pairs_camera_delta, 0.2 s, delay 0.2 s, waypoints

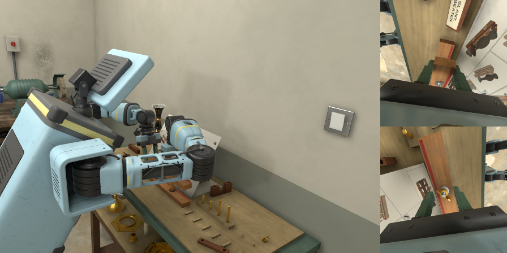R -72 187 1268, -5 95 30, -80 14 -58, 46. L -190 160 1421, 12 99 4, 80 -12 58, 44. Base. Camera 1487, 7 -95 -30

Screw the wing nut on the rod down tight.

R: position x=+0 y=+0 z=+0 rotation rx=-1.4 ry=+28.9 rz=+9.1 grip=-23 | L: position x=+0 y=+0 z=+0 grip=-10 | base forward=+0 left=+0 turn_left=+0.0
